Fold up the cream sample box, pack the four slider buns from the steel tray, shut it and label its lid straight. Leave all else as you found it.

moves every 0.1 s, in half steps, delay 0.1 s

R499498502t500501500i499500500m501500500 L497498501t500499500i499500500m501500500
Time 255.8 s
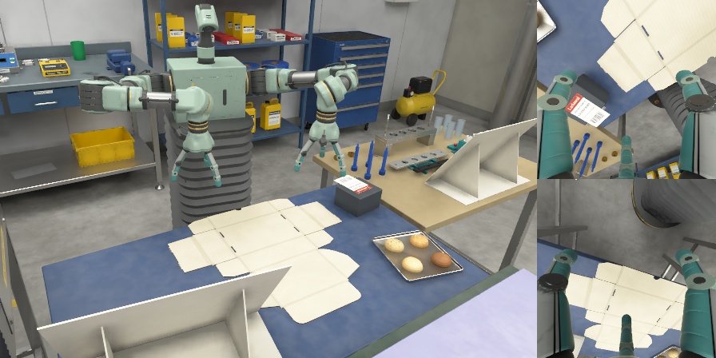C529 R452659543500600500594500535142t500418647i571541647m429541647e382597538 L548649548500600500406500465142t500582647i571459647m429459647e570595615

R499494502t500509500i492496500m508496500 L497494501t500491500i492505500m508505500
R499490502t500512500i490494500m510494500 L497490501t500488500i490506500m510506500
R497488501t500511500i491494500m509494500 L499488504t500489500i490506500m510506500
Rt500508499i491495499m509495499 L499490504t500492500i491505500m509505500
Rt500506500i491495500m509495500 Lt500494500i490506500m510506500
Rt500505500i491495500m509495500 Lt500495500i490506500m510506500
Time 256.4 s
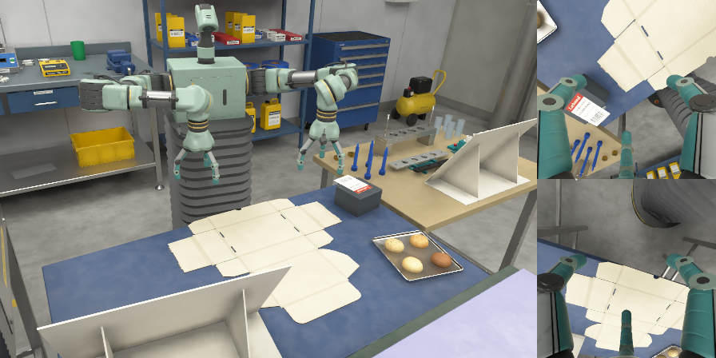C529 R452658543500600500594500535117t500433647i557533647m443533647e382596538 L548648548500600500406500465117t500567647i558467647m442467647e570594615

Rt500506500i490494500m510494500 Lt500495500i490505500m510505500
Rt500507500i490494500m510494500 Lt500493500i490506500m510506500
Rt500508500i491495500m509495500 Lt500492500i492505500m508505500
R499498504t500508500i496498500m504498500 Lt500492500i496502500m504502500
R499496504t500508500i497498500m503498500 L497496503t500492500i497501500m503501500
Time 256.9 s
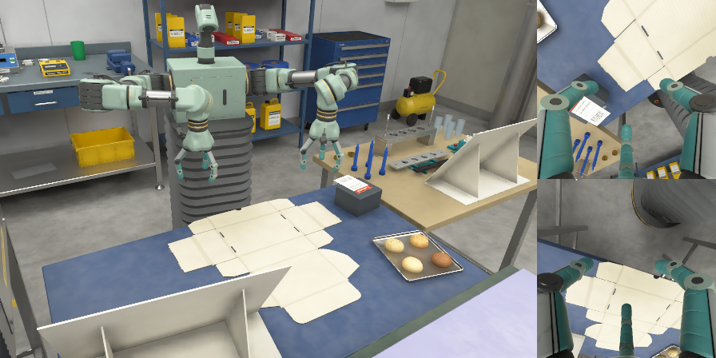C529 R452658543500600500594500535089t500443647i544525647m456525647e382596538 L548648548500600500406500465089t500557647i543475647m457475647e570594615

R496496505t500504500i499500500m501500500 L497494503t500500499i499501500m501501500
Rt500503500i489494499m511494499 Lt500496499i489507498m511507498
R497496503t500502500i499499500m501499500 L497496503t500499500i499501500m501501500
Rt500508500i492495499m508495499 Lt500495500
Rt500503500i504502500m496502500
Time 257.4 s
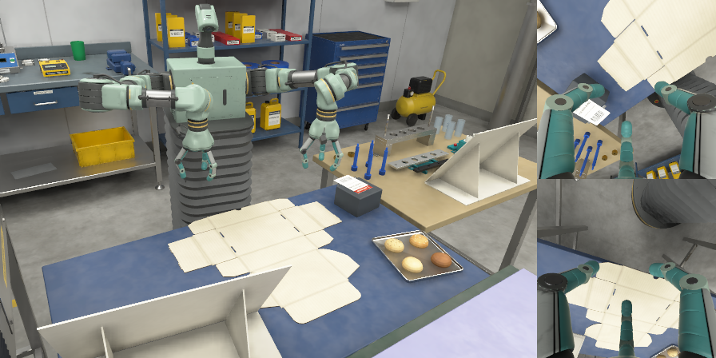C529 R452658543500600500594500535076t500450647i538522647m462522647e382596538 L548647548500600500406500465076t500551646i538478646m462478646e570594615

Rt500501500i504502500m496502500 Lt500497500
B500499501
B499490510
B498475525
L491494501 B498461540
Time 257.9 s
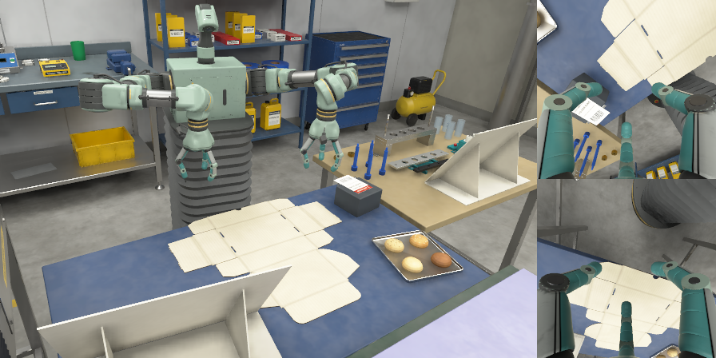C529 R453658543499600500593501537079t500452647i541524647m459524647e381596535 L549648550499600500407499463079t500548646i541477647m459477647e567594618

B497452548
B497451548
B497459540
B498475526
hold
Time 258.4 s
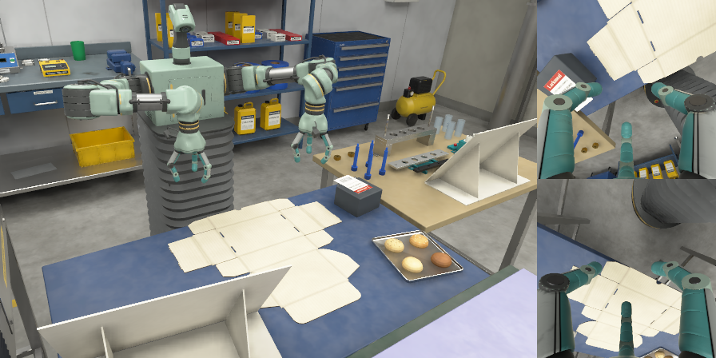C529 R446658538501600501587499550080t500452647i541524647m459524647e379596522 L540647559501600500414501450079t500548646i541477647m459477647e552594629

hold
hold
hold
hold
hold
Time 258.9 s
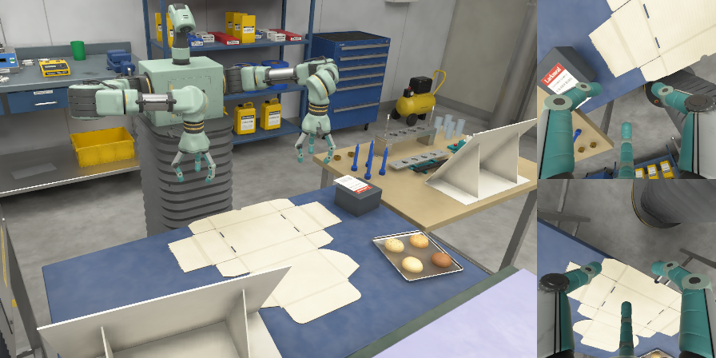C529 R449658538499600500586500552080t500452647i541524647m459524647e380596520 L543648561499600500415499448079t500548646i541477647m459477647e551594631

hold
hold
hold
hold
hold
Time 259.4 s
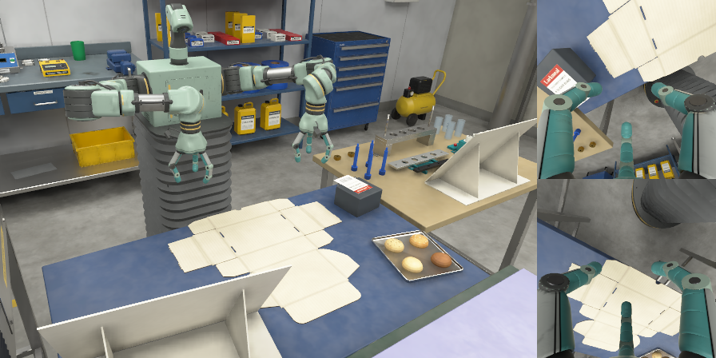C529 R448658538500600500586500552080t500452647i541524647m459524647e380596520 L541647561500600500415500448079t500548646i541477647m459477647e551594631

hold
hold
R497506501e503510499 L497506501e498510493
R499522502e503526499 L499520502e498526493
R499540502e503542499 L499540502e498542493
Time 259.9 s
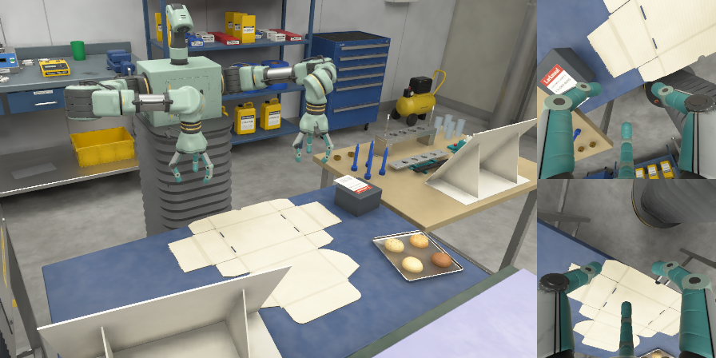C529 R448658538500600500586500552080t500452647i541524647m459524647e380597520 L541648561500600500415500448079t500548646i541477647m459477647e551595631

R497550501e503554499 L499550502e498554493
R497550501e502554501 L497550501e498554493
R497538501e502544501 L497538501e495544494
hold
hold
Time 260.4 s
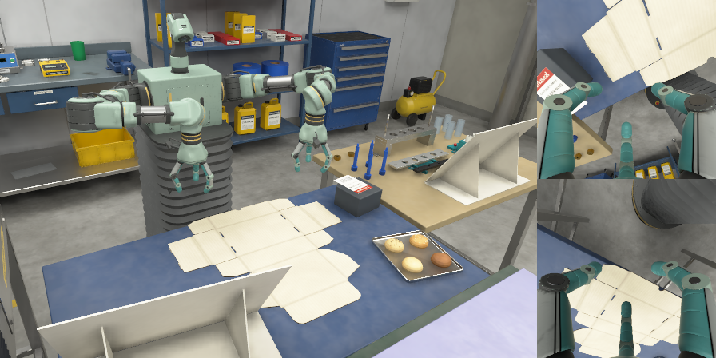C529 R448667538500600500586500552080t500452647i541524647m459524647e380605520 L541657561500600500415500448079t500548646i541477647m459477647e551603631

hold
hold
hold
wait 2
L498498499500496500500
L501496496498490499500
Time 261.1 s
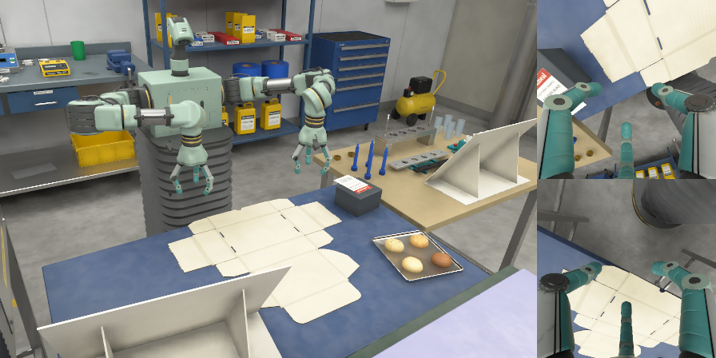C529 R448668538500600500586500552080t500452647i541524647m459524647e380606520 L541658561500600500415500448079t500548646i541477647m459477647e551604631

L503496490498482499500
L506494487496474499500
L508494482495466496500
L509494478495458496500
L511494472493452496500e490500478
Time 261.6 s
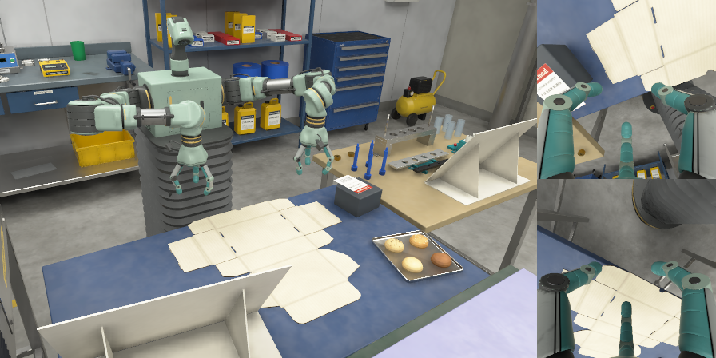C529 R448668538500600500586500552080t500452647i541524647m459524647e380606520 L543657559500600499422499438079t500548646i541477647m459477647e550605630

L514494469492444498500e488498477
L515492465490438499500e487498475
L518490464490432499500e486500472
L519490460488426498500e484502470
L521488458486422498500e484500466
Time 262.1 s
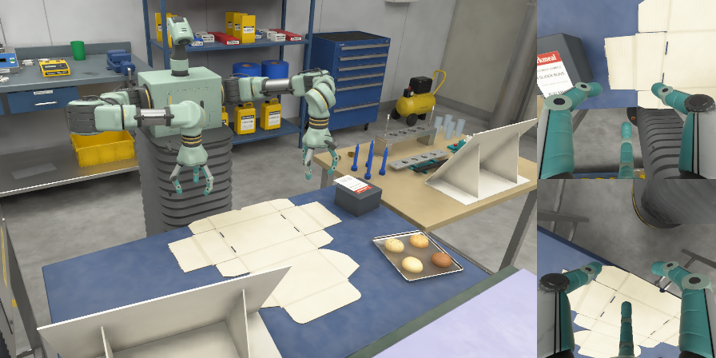C529 R448668538500600500586500552080t500452647i541524647m459524647e380606520 L546656551504600494456496410079t500548646i541477647m459477647e548604625

L522490457485416500500e482502469
L522488457483414501500e483504467
L524488457482410503500e482504465
L524488455480408502500e480504464
L524486455480406504500e478502464
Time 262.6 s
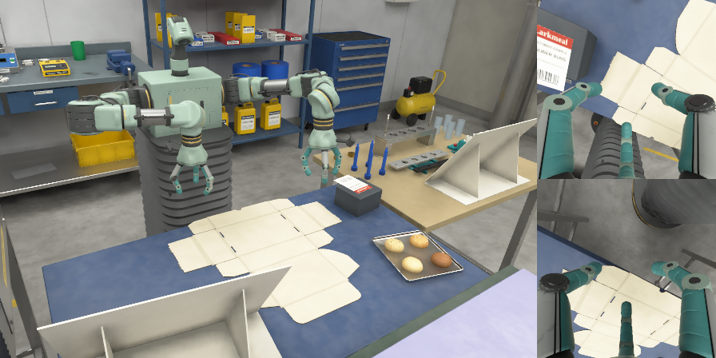C529 R448668538500600500586500552080t500452647i541524647m459524647e380606520 L551655542509599487513486402079t500548646i541477647m459477647e545604619

L526486456479406506500e476502463
L526486458477406507500e478504464
L525486460477406507500e475504465
L525486462477406507500e473502464
L524486463476408509500
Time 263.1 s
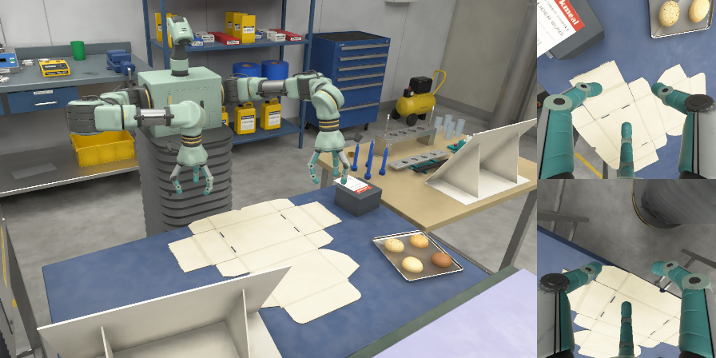C529 R448668538500600500586500552080t500452647i541524647m459524647e380606520 L557653533515597481570476433079t500548646i541477647m459477647e541604614

L523486465476412509500
L522488469474416511500
L519488472476420509500
L518488474476424509500
L515488478476428509500e477500472
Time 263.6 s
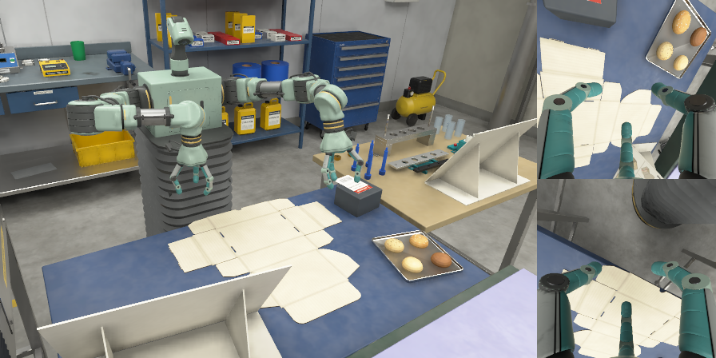C529 R448668538500600500586500552080t500452647i541524647m459524647e380606520 L562650525521595476596475489079t500548646i541477647m459477647e537605608

L515490479478434510500
L515488484479440508500
L511490485481448509500
L510492488483454507500
L509492490486462506500
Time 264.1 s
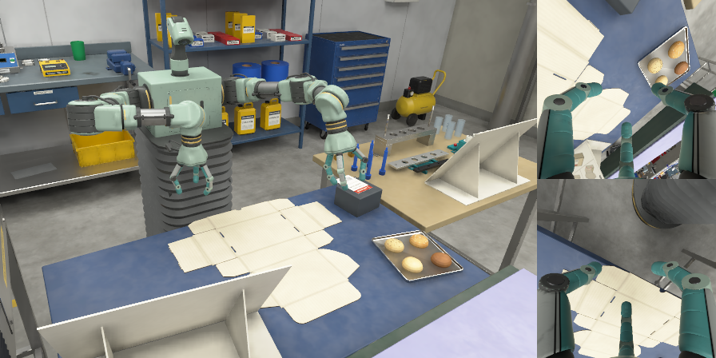C529 R448668538500600500586500552080t500452647i541524647m459524647e380606520 L565649521527592473593483533079t500548646i541477647m459477647e534605605

L506494494488470505500
L503494497491476503500
L503496499493484502500
hold
L499496502497496501500
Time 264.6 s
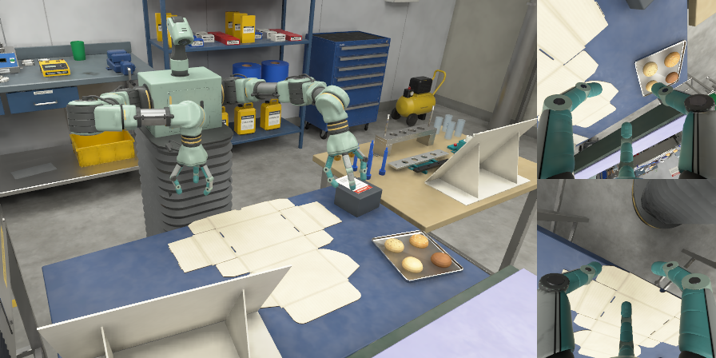C529 R448668538500600500586500552080t500452647i541524647m459524647e380606520 L567648519529591472585489551079t500548646i541477647m459477647e533605604

hold
hold
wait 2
L498498506
hold
hold
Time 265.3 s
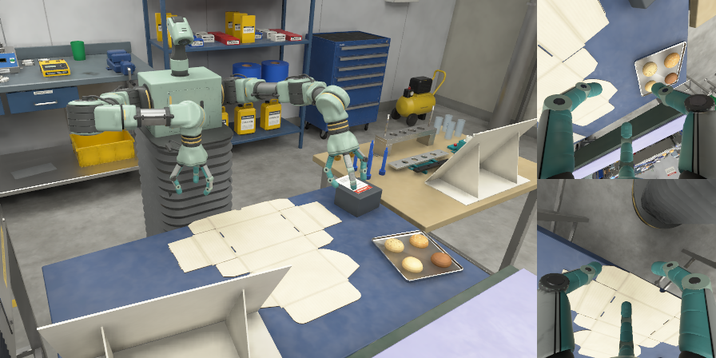C529 R448668538500600500586500552080t500452647i541524647m459524647e380606520 L567648519529591471585490552079t500548646i541477647m459477647e533605604

L498498506
hold
hold
hold
R511500457492500498500 L497520503
R522502415487500496500 L497542503
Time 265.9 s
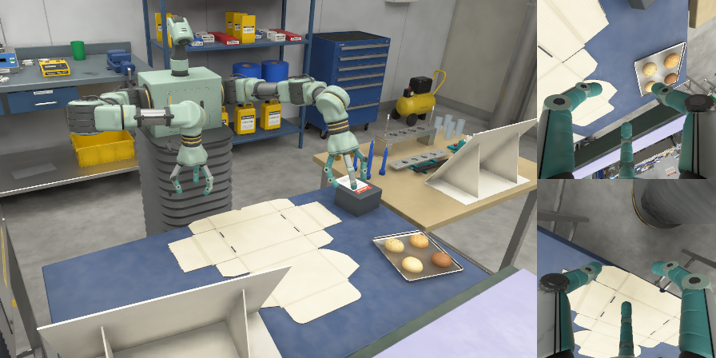C529 R448668538500600500586500552080t500452647i541524647m459524647e380606520 L567648519529591471585490552079t500548646i541477647m459477647e534605604

R532504378481500494500 L497558503
R534506364478502495500 L497562503
R535506360476502495500 L497558503
R535506360477500493500 L496556505
R535506360477500493500 L496552505
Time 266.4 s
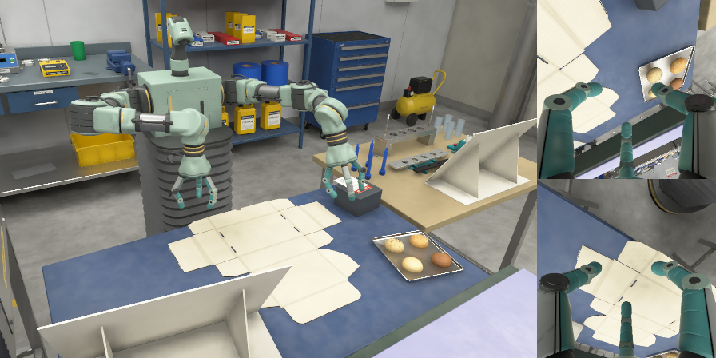C529 R455670513503599488586503551080t500452647i541524647m459524647e383606521 L567659519529591471585489552079t500548646i541477647m459477647e537612606

R535506360475500492500 L497552503
R536508358475502492500 L497550503
R535506360475502492500 L499550504
R535508360476500495500 L499546504
R534508364476500495500 L499544504
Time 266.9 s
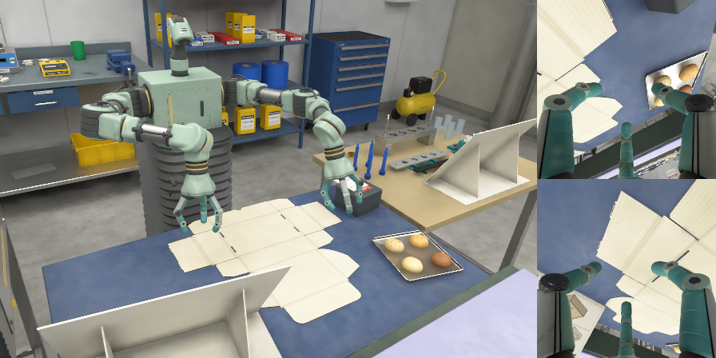C529 R462671484508596473587507550080t500452647i541524647m459524647e391610521 L567670519529591471585490552079t500548646i541477647m459477647e538618606

R530516377478500495500 L497542503
R525528399481500494500 L497540503
R516546434 L497540503
R509560465 L499538504
R502550486 L499526504
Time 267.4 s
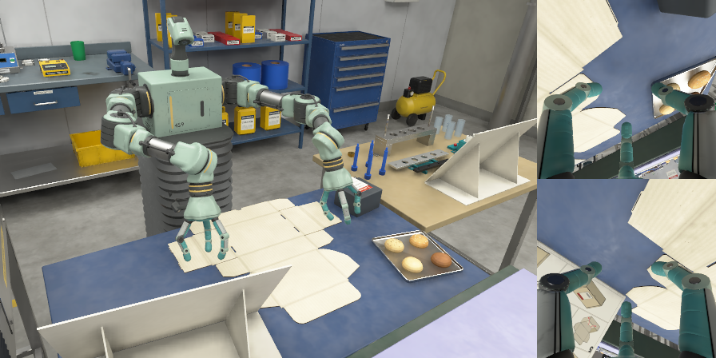C529 R468677462510592462587510549080t500452647i541524647m459524647e402619522 L567679519529591471585490552079t500548646i541477647m459477647e539624606

R501528498 L497514503
L497502503
R499500504498500499500
hold
hold
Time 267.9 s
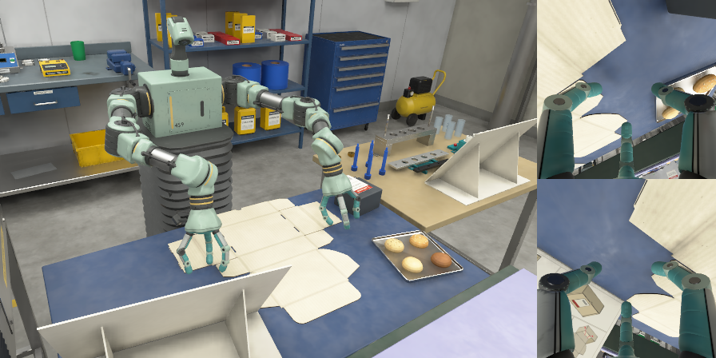C529 R468682461511592461587510549080t500452647i541524647m459524647e402621522 L567682519529591471585490552079t500548646i541477647m459477647e539625607

hold
R501516503 L499516504
R503532503 L501530504
R503536503 L501536504
R501526504 L501528504
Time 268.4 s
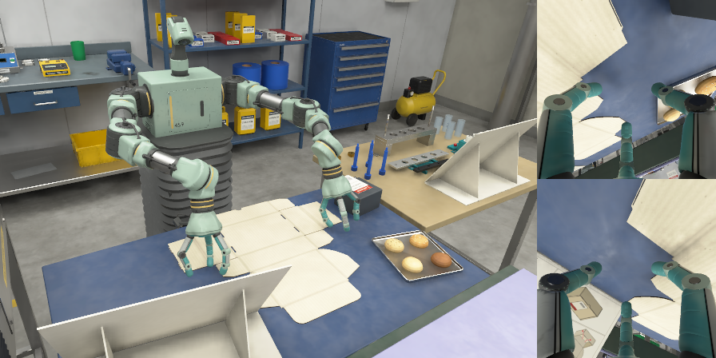C529 R469686461511591461587511549080t500452647i541524647m459524647e403624522 L567686519529591471585490552079t500548646i541477647m459477647e539627606

R499518504 L499518504
R497514503 L499512504
Li501499500
L499508502
Ri503501501 Li503499500
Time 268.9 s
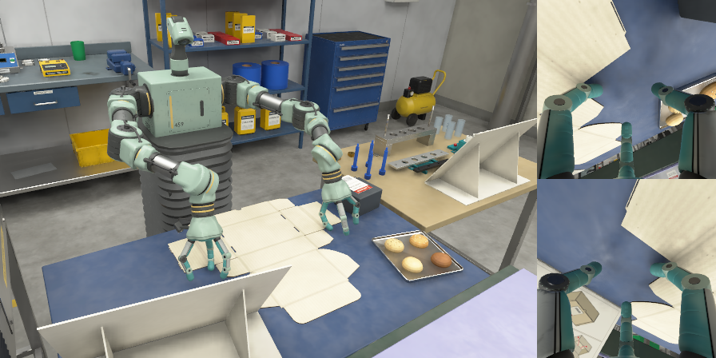C529 R469688461511591461587510549078t500452647i539523646m459524647e403625522 L567688520529591471585490552078t500548646i539477646m459477647e539629606

Ri504501501 Li504499501
Ri504502502
Ri505502502 Li505498501
R499506504 L495504503
R501504511i506502502 L489502503i506498501
R503502516 L482500503
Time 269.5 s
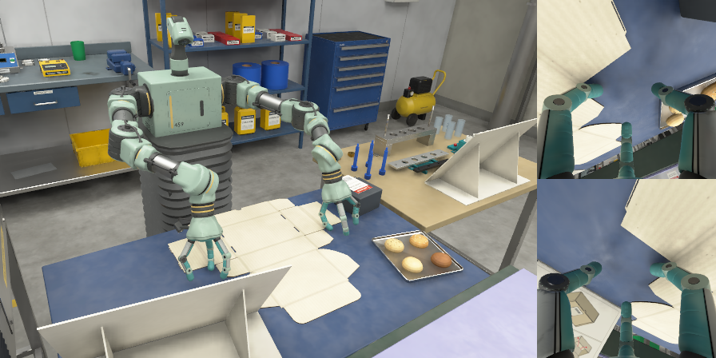C529 R469688461511592462587510549078t500452647i539522646m459524647e404625522 L567688520528591471585490552077t500548646i539477646m459477647e538629606

R506498521i508504502 L476496503i508497501
R499498529i509506501 L471494514i508495501
R484498539498500499500i510507501 L462496528499500497500i508495501
R467498546i510507500 L457498543499498497500i507495501e529488536
R457500550496500499500 L453498550
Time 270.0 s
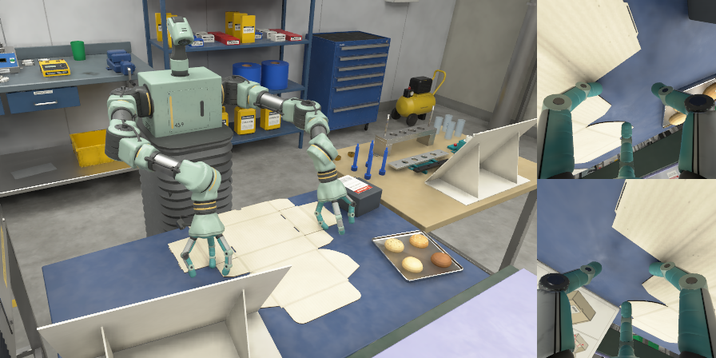C529 R469688466511591461587511549078t500452647i539523647m459524647e398623521 L563688521529591471585489552079t500548646i541477647m459477647e542627610

R455500551i510505500 L450498553
R455502551498498499500i509505500 L450500553498500499500i506495500
R454502553498498499500 L452502554
R452502552 L452504554499498497500
R452502552i508502500 L452502554i507497501
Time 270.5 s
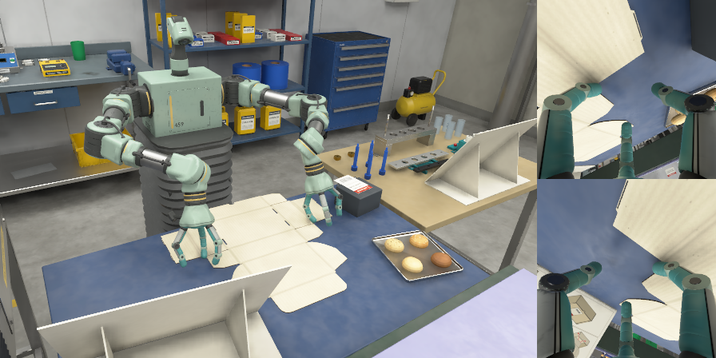C529 R461687475512590459586510549081t500452647i542526647m459524647e385621519 L553687531530590470584489553079t500548646i540475646m459477647e548625619

R453502550497500501500e453490498 L452502554499498497500
R462502543e465490499 L460502546
R474504530i507501500 L473504532i508497500
R485494514500500500500i506501500 L486492517
R493476502i507500501 L495472509i509497500
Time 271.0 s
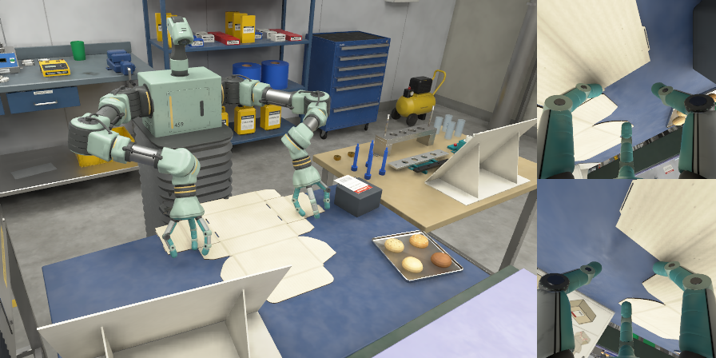C529 R454687483512590458586511549081t500452647i542526647m459524647e378619518 L546687539532590469584489554078t500548646i540476647m459477647e550624624

R498464493506498494500i506500501 L482456509503504499500i509497500
R505458491513498485500i501499500 L453454517501508498500i502500500
R515464492528498471500i495499500 L417464524501514498500i496502500
R528474492541496456500i494499499 L390478531501518498500i494503500
R537482489551496445500i495499500 L375486532503520499500
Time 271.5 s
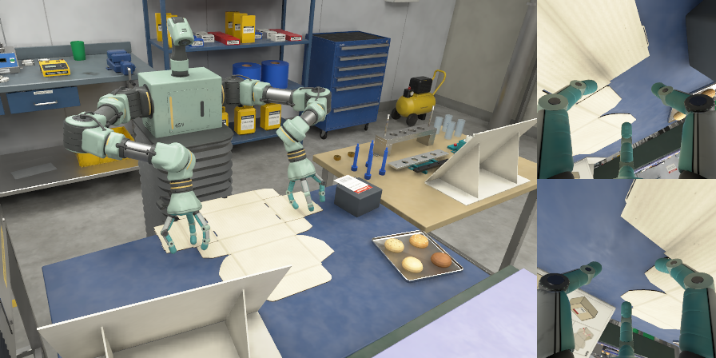C529 R455682482521592467586498550083t500452647i546525647m459524647e373620518 L538680542531590468586488550082t500548646i546474647m459477647e550619624

R540486485555496438500 L368492534503520499500
R542488486555496438500 L365492536503520499500e475484459
R541490490554496439500 L365492537503520499500e471480453
R540492492552496441500 L367492538503520499500
R542494492552498441500 L367494538503522499500
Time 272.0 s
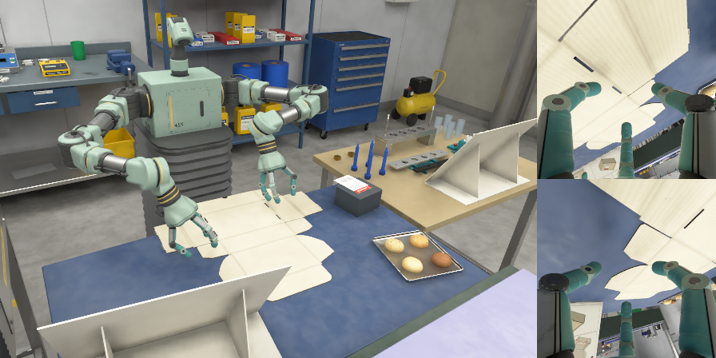C529 R464679480557582502574447542080t500452647i542524647m458524647e372633519 L512679549527590465592486537080t500548646i542476647m459477647e545615616

R542496492552498441500 L367494538503522499500
R544496495552498441500 L365492537501522498500
R535498496543498450500 L387494532500518500500
R521498500527498467500 L428494522
R510496503
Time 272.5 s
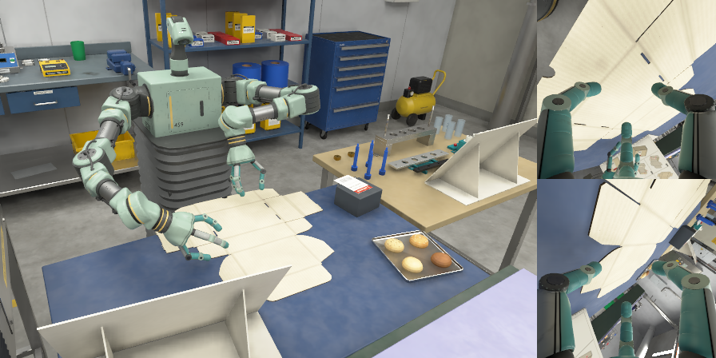C529 R473678479583550526546413519080t500452647i542524647m459524647e383646521 L486678555524590462596485524080t500548646i542476647m459477647e535613604

hold
hold
hold
hold
hold
R500496506 L502498501
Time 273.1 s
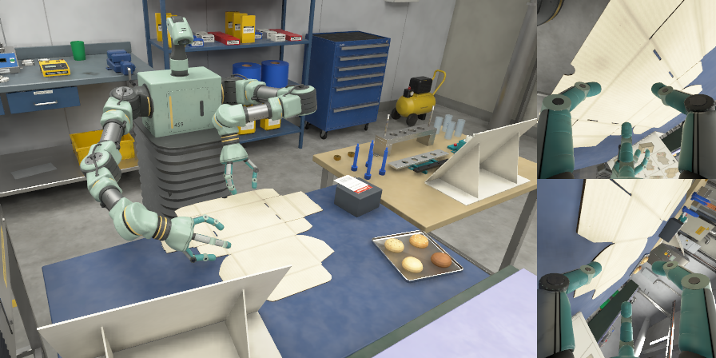C529 R474678479585545528542411516080t500452647i542524647m459524647e384646521 L484678556523590462596485522080t500548646i542476647m459477647e534613603

R502496507
L502500501
hold
hold
hold
L543498490500494500500
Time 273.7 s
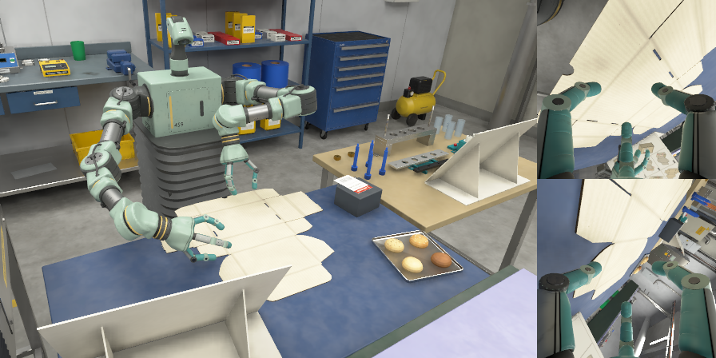C529 R474678479585545528542411516080t500452647i542524647m459524647e384646521 L484678555523590462596485522080t500548646i542476647m459477647e535613603

L585498476500490500500
R500496506 L620498466499486502500
L633498464499484502500
L635498463497484501500e547510563
L635498463497484501500
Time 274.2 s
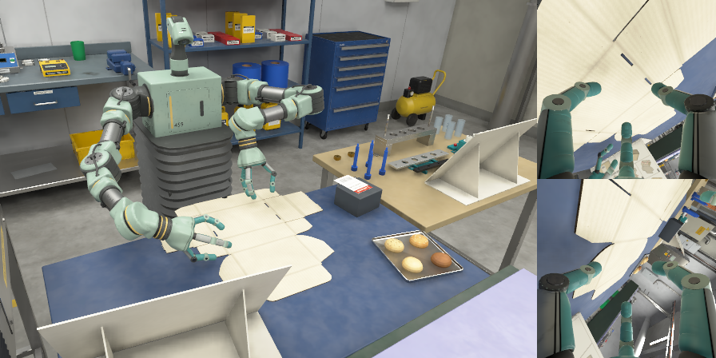C529 R474678479585545528542411516080t500452647i542524647m459524647e384646521 L505678549525590464594486531080t500548646i542476647m459477647e544615614

L635498463497484501500
L635498463497482501500
L634498460497482501500
L634500460497482501500
L633500462497484501500
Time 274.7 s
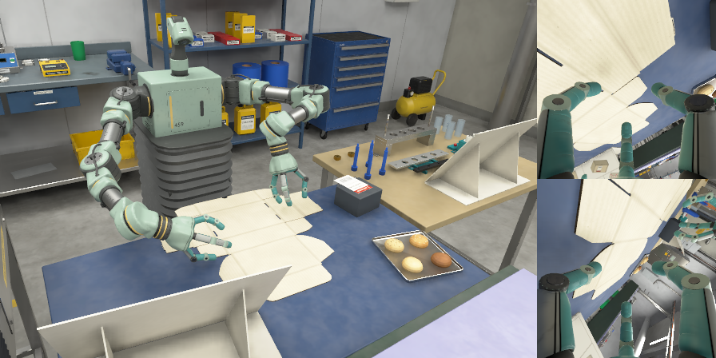C529 R474678479585545528542411516080t500452647i542524647m459524647e383646521 L532679541528590467590488542080t500548646i542476647m459477647e549618622

L626502464498484499500
L603514471498488499500
L576528480498490499500
L541540490
L518542497
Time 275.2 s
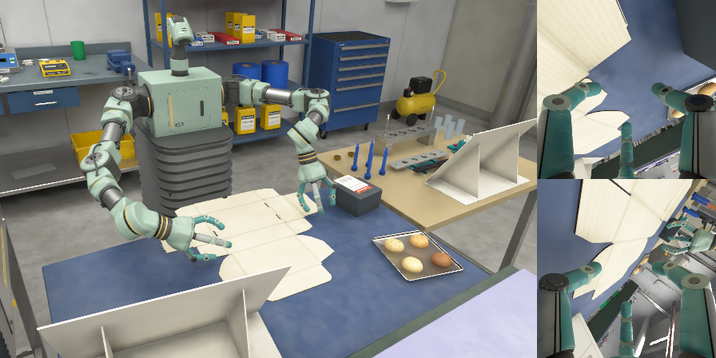C529 R474678479585545528542411516080t500452647i542524647m459524647e383646521 L551683535530590469586489549080t500548646i542476647m459477647e549622622

L499534504
L489522507
L482512511
L477504514500498500500
L478502518500496500500
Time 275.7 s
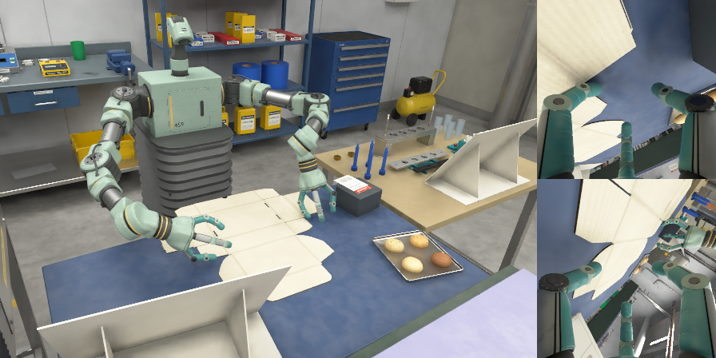C529 R474678479585545528542411516080t500452647i542524647m459524647e383646521 L550688536530590468586488550078t500548646i540477646m459477647e550625623

L479500521500494500500
L480500523500494500500i503498500
L480498523500492500500
L486498519i504497500
L490494512i505497501
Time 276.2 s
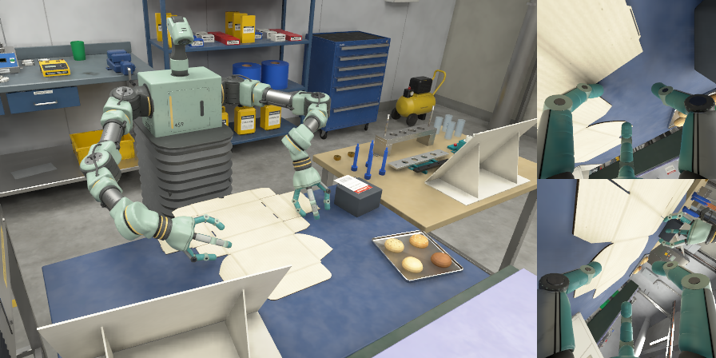C529 R474678479585545528542411516080t500452647i542524647m459524647e383646521 L547688539532590470584489553078t500548646i539477646m459477647e550625624

L498476506i505497501
L495456503500502500500i505498501e498472499
L472450508500506500500i503499500e497464497
L438458516501512498500i499501500
L404472525501516498500
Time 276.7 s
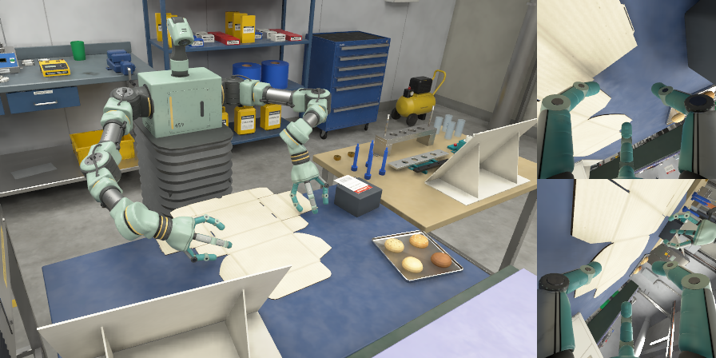C529 R474678479585545528542411516080t500452647i542524647m459524647e383646521 L543682541531590469585488552081t500548646i544475647m459477647e550620624

L382482530501518498500
L370490535503520499500
L367492536503520499500
L367492538503520499500
L365492537503522499500
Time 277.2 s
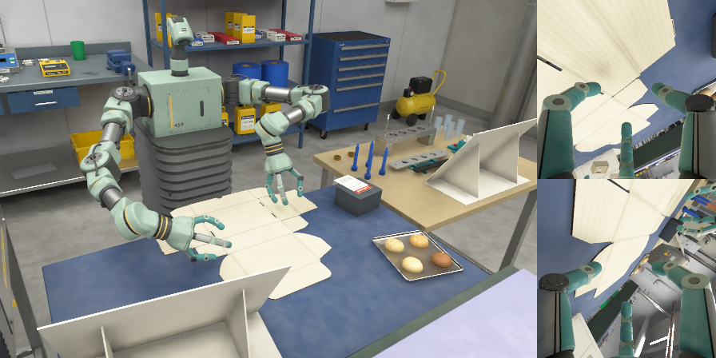C529 R474678479585545528542411516080t500452647i542524647m459524647e383646521 L518679547528590466591487540080t500548646i542475647m459477647e547617619

L365492537503522499500
L365492537503522499500
L365492537501520498500
L372494535501520498500
L408494528e457486451
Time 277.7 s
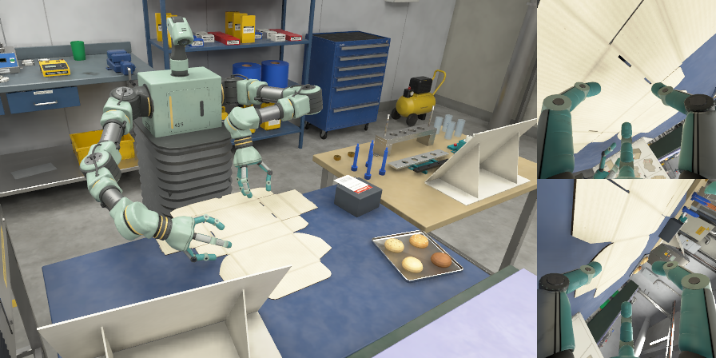C529 R474678479585545528542411516080t500452647i542524647m459524647e384646521 L490678554524590463595485526080t500548646i542475647m459477647e538614607

L448496517
hold
hold
hold
hold
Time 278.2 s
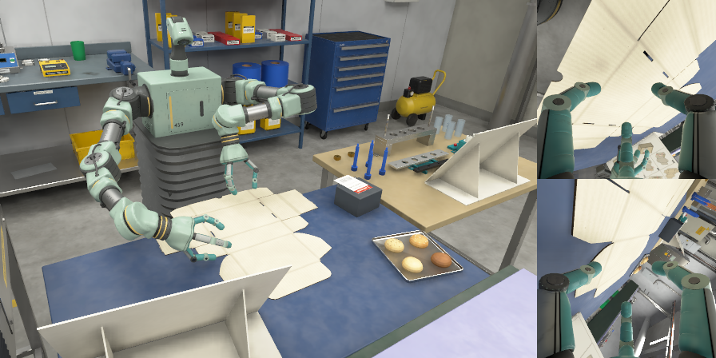C529 R474678479585545528542411516080t500452647i542524647m459524647e384646521 L484678556523590462596484523080t500548646i542475647m459477647e534612603

R499500504 L500518500
R499504504 L499536497
R499508504 L499548497
R499510504 L499544497
R499510504 L499536502
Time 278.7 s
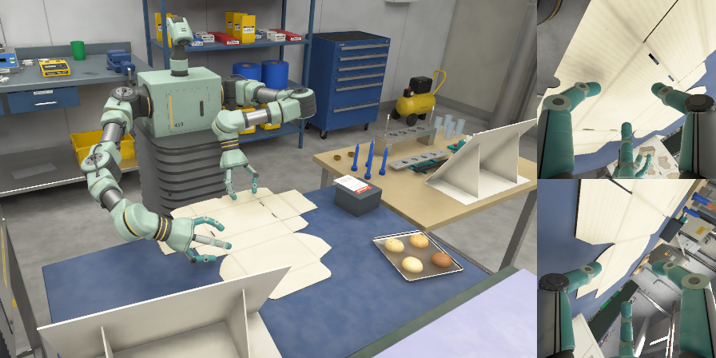C529 R474679479585545528542411516080t500452647i542524647m459524647e384647521 L484684555523590463596485523080t500548646i542475647m459477647e534617602

R499508504 L499526502
R499508504 L499522504
R499508502 L501520503
L501514503
R505502506
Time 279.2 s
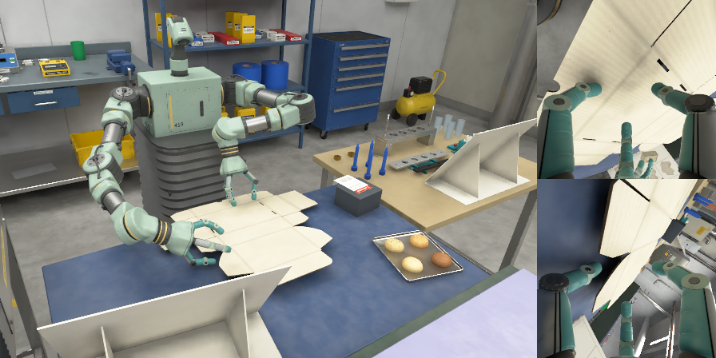C529 R474682479585545528542411516080t500452647i542524647m459524647e386648521 L484689555523590463596485523079t500548646i541476647m459477647e534621601

R518498516 Li501500499
R535496528
R549496536
R555496538 Li501500500
R551496537
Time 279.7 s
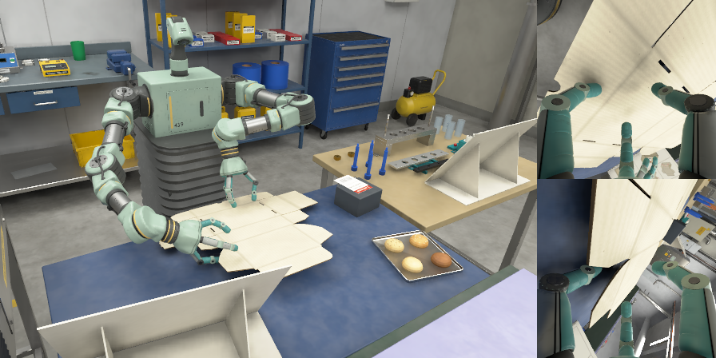C529 R481682483585545528542411516080t500452647i542524647m459524647e387649522 L484690555523590463596485523079t500548646i541476646m459477647e534621601

R546496533 Li501500501
R541496530
R534496525
R523496520 L499492502i502500501
L499484502
